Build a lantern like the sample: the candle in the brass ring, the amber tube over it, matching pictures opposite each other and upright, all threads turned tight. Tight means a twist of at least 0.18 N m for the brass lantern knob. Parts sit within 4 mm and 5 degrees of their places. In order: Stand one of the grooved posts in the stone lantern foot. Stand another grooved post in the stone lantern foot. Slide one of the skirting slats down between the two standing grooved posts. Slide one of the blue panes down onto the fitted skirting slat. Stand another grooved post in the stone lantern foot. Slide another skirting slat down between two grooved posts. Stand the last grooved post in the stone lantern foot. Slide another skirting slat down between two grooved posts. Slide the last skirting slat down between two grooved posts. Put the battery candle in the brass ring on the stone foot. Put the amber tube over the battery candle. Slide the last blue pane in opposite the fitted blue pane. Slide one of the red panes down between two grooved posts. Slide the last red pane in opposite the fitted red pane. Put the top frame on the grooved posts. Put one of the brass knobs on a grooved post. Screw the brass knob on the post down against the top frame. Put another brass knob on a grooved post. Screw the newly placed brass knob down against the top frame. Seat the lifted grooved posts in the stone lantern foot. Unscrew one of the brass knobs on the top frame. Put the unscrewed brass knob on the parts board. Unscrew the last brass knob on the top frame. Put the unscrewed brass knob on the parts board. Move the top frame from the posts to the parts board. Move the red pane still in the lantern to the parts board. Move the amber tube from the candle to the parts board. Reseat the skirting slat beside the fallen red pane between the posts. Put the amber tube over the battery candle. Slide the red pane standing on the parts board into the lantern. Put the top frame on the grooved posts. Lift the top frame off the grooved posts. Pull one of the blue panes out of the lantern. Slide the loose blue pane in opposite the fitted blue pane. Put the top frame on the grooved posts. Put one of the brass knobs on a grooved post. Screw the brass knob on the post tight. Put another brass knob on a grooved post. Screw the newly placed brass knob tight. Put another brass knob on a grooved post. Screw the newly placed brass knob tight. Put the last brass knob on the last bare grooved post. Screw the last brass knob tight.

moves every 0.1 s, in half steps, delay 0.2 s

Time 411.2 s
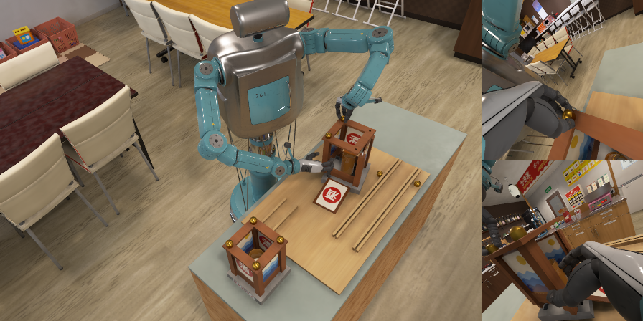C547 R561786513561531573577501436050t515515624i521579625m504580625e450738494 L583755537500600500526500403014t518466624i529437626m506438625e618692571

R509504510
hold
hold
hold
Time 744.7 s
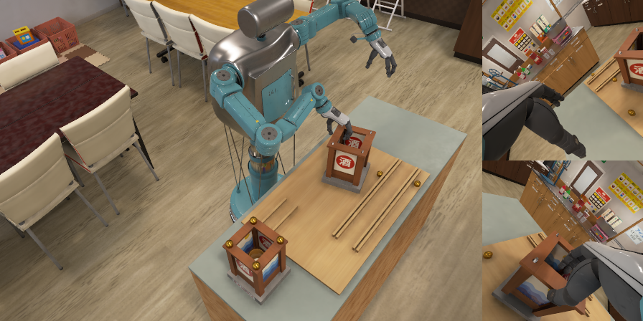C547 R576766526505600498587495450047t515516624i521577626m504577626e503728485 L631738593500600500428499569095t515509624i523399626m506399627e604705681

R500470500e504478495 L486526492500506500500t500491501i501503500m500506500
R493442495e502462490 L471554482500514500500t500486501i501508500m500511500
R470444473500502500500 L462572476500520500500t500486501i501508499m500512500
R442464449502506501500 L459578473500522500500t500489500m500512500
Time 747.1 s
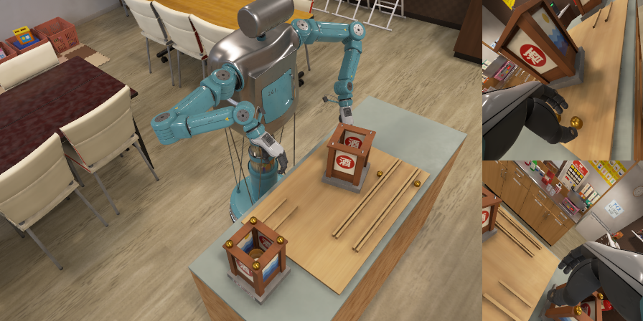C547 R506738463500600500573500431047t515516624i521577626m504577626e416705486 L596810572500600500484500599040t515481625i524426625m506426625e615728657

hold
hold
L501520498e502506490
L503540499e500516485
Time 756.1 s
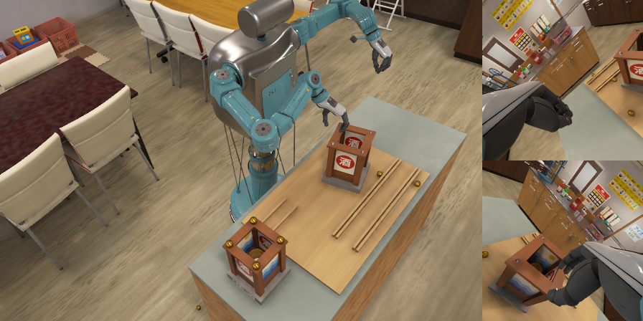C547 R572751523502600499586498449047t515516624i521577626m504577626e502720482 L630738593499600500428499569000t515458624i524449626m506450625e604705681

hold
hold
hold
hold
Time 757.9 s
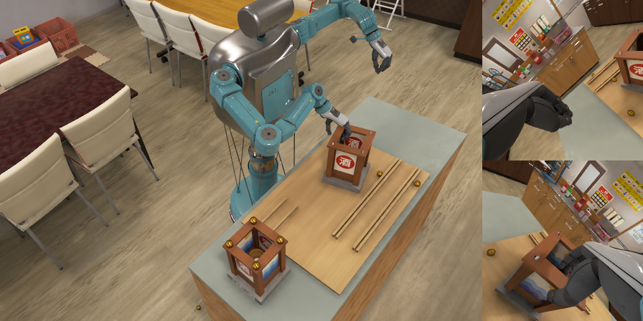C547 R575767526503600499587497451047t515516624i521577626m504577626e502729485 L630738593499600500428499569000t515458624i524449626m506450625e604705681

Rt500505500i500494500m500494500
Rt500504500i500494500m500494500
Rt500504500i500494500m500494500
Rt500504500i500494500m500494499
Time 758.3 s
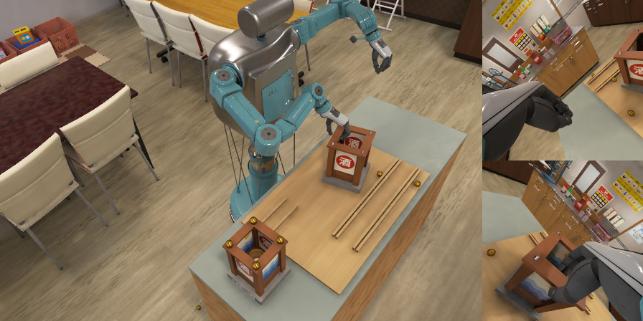C547 R575767526503600499587497451034t515522624i521571626m504570626e502729485 L630738593499600500428499569000t515458624i524449626m506450625e604705681

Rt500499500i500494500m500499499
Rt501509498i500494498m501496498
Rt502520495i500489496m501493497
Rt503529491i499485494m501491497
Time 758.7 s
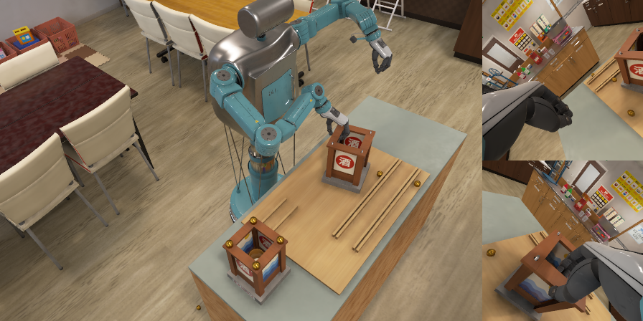C547 R575767526503600499587497451030t515522625i521566626m504567626e502729485 L630738593499600500428499569000t515458624i524449626m506450625e604705681

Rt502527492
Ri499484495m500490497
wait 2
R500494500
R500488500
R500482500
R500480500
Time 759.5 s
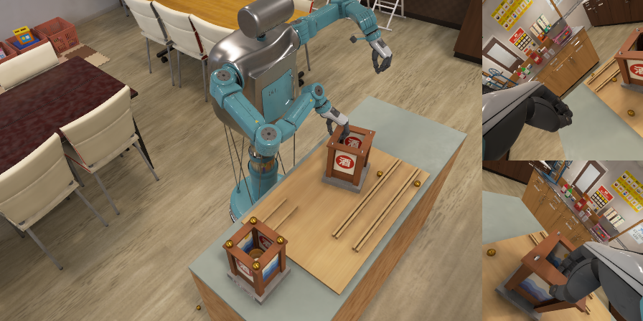C547 R575766526503600499587497451027t515524624i521565625m504566626e503728485 L630738593499600500428499569000t515458624i524449626m506450625e604705681

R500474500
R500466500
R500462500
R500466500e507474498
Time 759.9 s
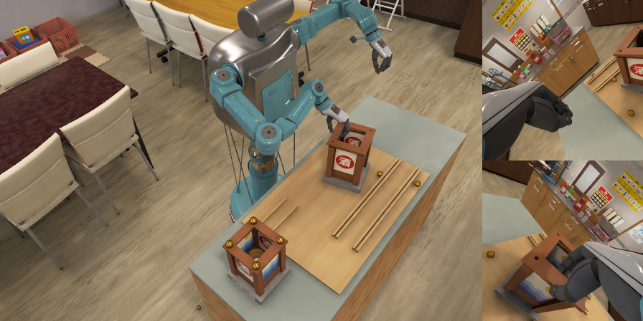C547 R575762526503600499587497451027t515524624i521565625m504566626e503726485 L630738593499600500428499569000t515458624i524449626m506450625e604705681

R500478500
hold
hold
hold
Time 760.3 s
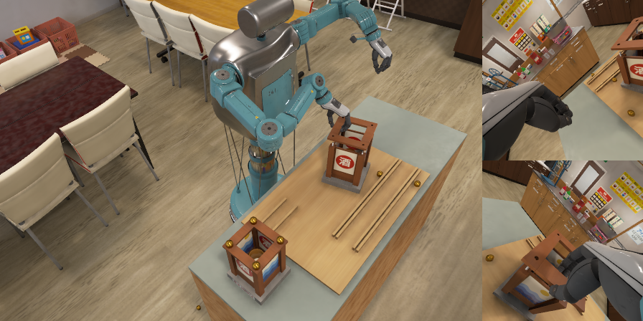C547 R575755526503600499587497451027t515524624i521565625m504566626e504722484 L630738593499600500428499569000t515458624i524449626m506450625e604705681

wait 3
Lt500498500i500499500m500501500
Lt499510502i501491502m501494502
Lt500525504i503467504m501473505
Lt498540502i501455501m500460504
Lt501543498i497458497m497454499
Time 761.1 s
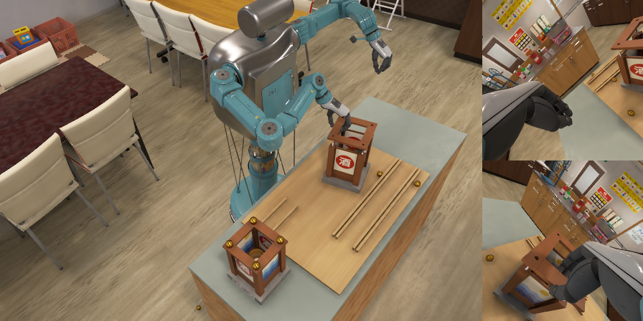C547 R575755526503600499587497451027t515524624i521565625m504566626e504722484 L630738593499600500428499569002t515462625i524444627m506447626e604705681

Lt501531496m497470497
Lt501518496i496488497m498485497
Lm499492497
Li499497499
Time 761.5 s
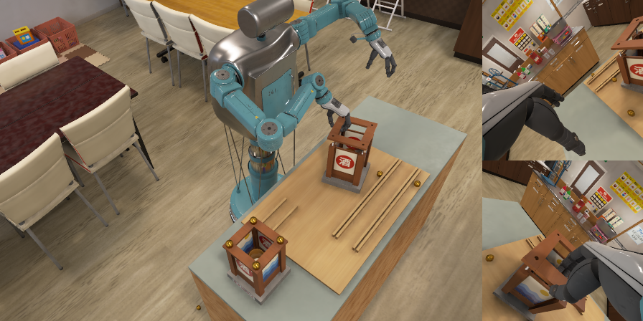C547 R575755526503600499587497451027t515524624i521565625m504566626e504722484 L630738593499600500428499569093t516506625i522399626m504399627e604705681

R504496501495500491500
R511490504488500480500
R514486508483500472500 Lt500501500
R516484508480500469500
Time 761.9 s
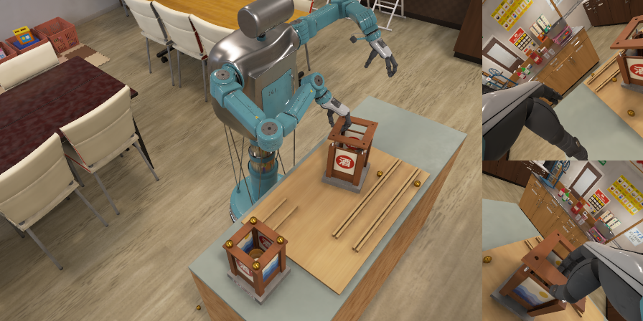C547 R576755526507600496587492451027t515524624i521565625m504566626e504722484 L630738593499600500428499569096t515512623i521394624m504394625e604705681

R516484508481498467500
R518484509483498467500
R518486509483500467500
R516486508481500467500e510502508
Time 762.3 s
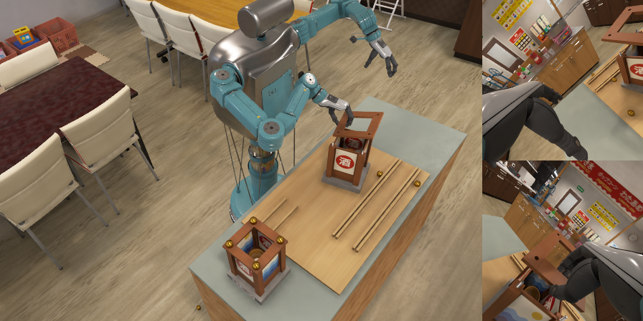C547 R580751527529594483582466454027t515524624i521565625m504566626e505723485 L630738593499600500428499569096t515512623i521394624m504393625e604705681

R517486507481500467500
R519484507481500467500
R519486507482500469500
R519488507482498469500
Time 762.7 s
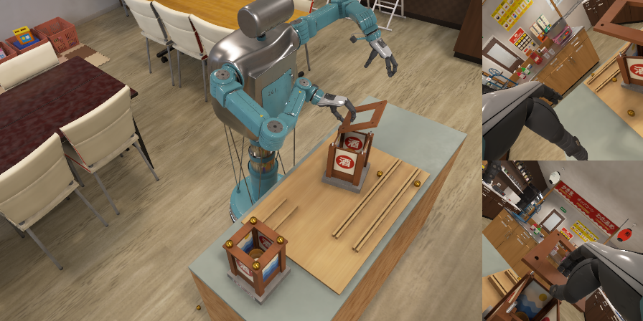C547 R585748528551581471571442460027t515524624i521565625m504566626e507724487 L630738593499600500428499569096t515512623i521394624m504393625e604705681

R517488505481498467500e511506511
R517488507481500467500e515504512
R519486505481500467500e513512516
R520488508483500467500e507528516
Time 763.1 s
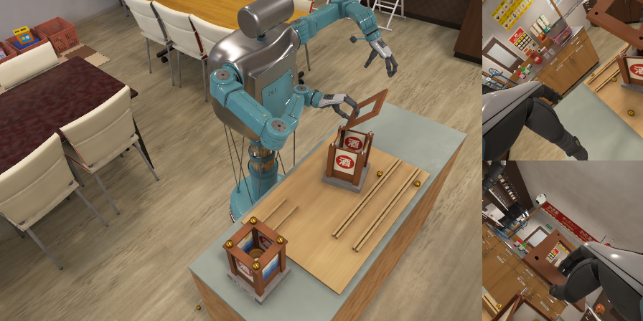C547 R589745529566565463558424469027t515524624i521565625m504566626e510726489 L630738593499600500428499569096t515512623i521394624m504393625e604705681

R519488505483500467500e502538518
R519488505481500467500t503527491e499542519
R519488505480498469500e499540519
R519490507482498469500e499538519
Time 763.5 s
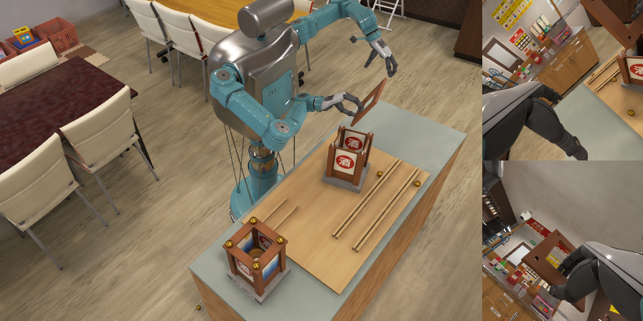C547 R594741530580539455534408481027t515524624i521565625m504566626e511731493 L630738593499600500428499569096t515512623i521394624m504393625e604705681

R514492503488500476500e500528517
R506496502494500489500e499512508
R502498501
L500500500
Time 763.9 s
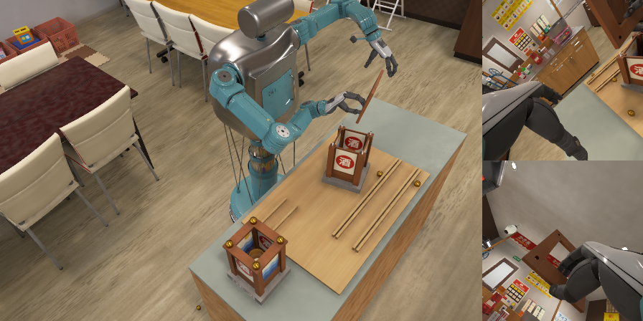C547 R598738531586518452516402492026t516525624i521566625m504566626e511739497 L630738593499600500428499569096t515512623i521394624m504393625e604705681

hold
L500482496t500493501i500505501m500506500
L495448485502496501500t500487501i500511501m500512500
L493420474503494503500t500487501i500512500m500513500
L492404467504492506500t500489501i500512500m500513500e535458445
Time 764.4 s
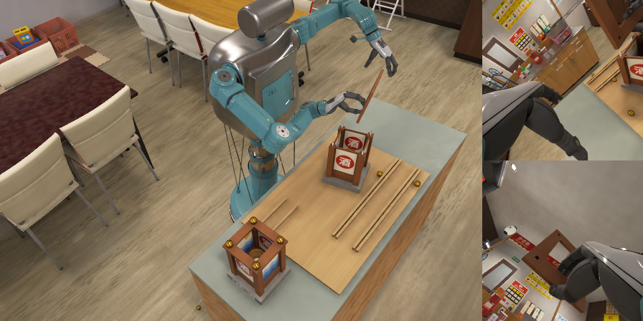C547 R598738532586518452516402493026t516525624i521566625m504566626e511739497 L630737593499600500428499569096t515512623i521396625m504395625e604704681

L489400463504492506500i500512500m500512500e533444433
L488398459504492506500i500513500m500512500
L486402454504492506500t500499498i500512500m500512500
L484406447504490506500t500493499i500512500m500512500
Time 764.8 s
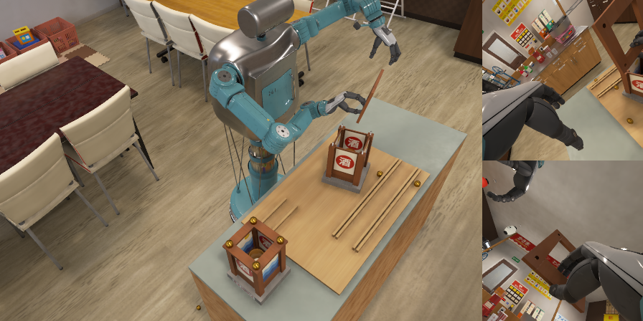C547 R598738531586518452516402493026t516525624i521566625m504566626e511739497 L628718587496600503424495565069t515496627i521412625m504411625e611696669

L482414437504490506500t500490499i500511500m500512500
L479422427504490506500t500490500i500505500m500505500
L475440417504490506500t500489500i500504500m500504500
L470462407505492504500t500489500m500502500e487450401
